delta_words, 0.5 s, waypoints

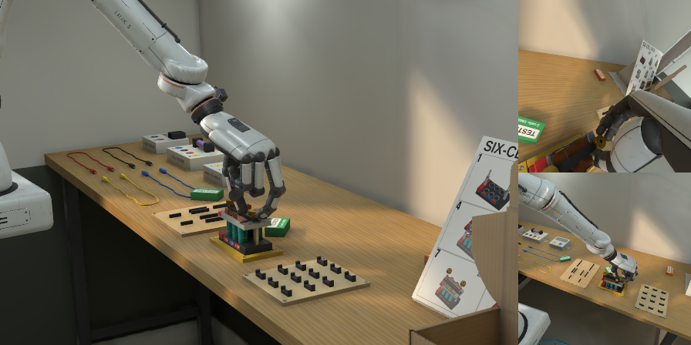R -28 467 1620, 0 100 -1, 88 0 -48, 26, tips 21 43 176, 33 90 178, 9 90 178, -14 57 93, -31 56 84. Camera 567, -1 24 97, 100 3 0

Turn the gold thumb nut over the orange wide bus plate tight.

R right 1 up 2 tipaway 0 close 2t499501500i500497499m500498500r500500500l501500500
